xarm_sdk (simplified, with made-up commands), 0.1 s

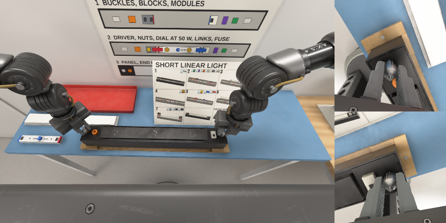R 363 -222 964, 0 0 -100, -14 -99 0, 19. L 376 334 963, 0 0 -100, 77 -64 0, 19. Base. Head 0 57. Camera 120 1 1499, 54 0 -84, 0 -100 0
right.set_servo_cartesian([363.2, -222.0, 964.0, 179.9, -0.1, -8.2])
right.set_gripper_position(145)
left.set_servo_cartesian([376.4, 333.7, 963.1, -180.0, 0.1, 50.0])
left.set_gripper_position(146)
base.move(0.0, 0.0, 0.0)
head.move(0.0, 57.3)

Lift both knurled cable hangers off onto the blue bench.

right.set_servo_cartesian([363.5, -222.2, 963.7, 179.9, -0.1, 2.3])
right.set_gripper_position(76)
left.set_servo_cartesian([376.7, 332.7, 962.9, -179.9, 0.1, 76.3])
left.set_gripper_position(76)
base.move(0.2, 0.0, 0.0)
